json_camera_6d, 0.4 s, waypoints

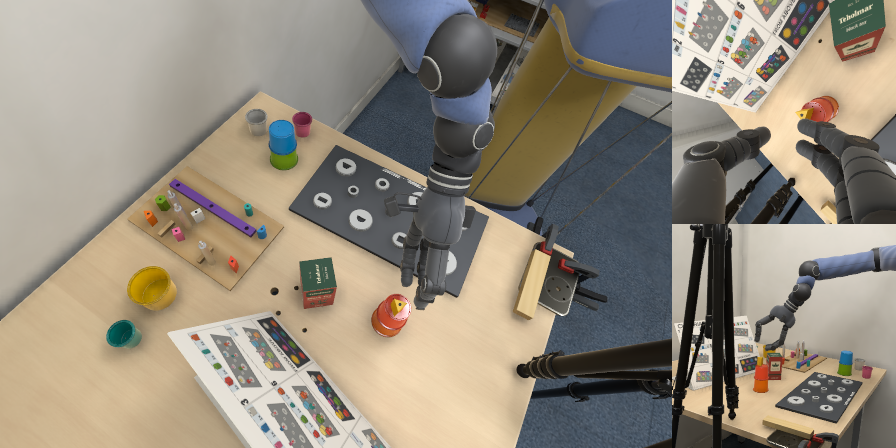R 139 105 598, -12 88 46, 4 -46 89, 33, tips 0 -29 176, 15 27 178, -15 27 178. Base. Camera 783, 7 -49 -87
{"arm": {"position": [0.139, 0.105, 0.598], "rotation": [-0.992, -0.123, -0.019, 0.040, -0.455, 0.890], "gripper": 0.033, "thumb": [0.000, -0.029, 0.176], "index": [0.015, 0.027, 0.178], "middle": [-0.015, 0.027, 0.178]}, "base": [0.000, 0.000, 0.000]}

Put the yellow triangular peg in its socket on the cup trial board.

{"arm": {"position": [0.133, 0.115, 0.604], "rotation": [-0.961, 0.197, -0.192, -0.275, -0.671, 0.689], "gripper": 0.024, "thumb": [0.000, -0.025, 0.176], "index": [0.015, 0.022, 0.178], "middle": [-0.015, 0.023, 0.178]}, "base": [0.000, 0.000, 0.000]}
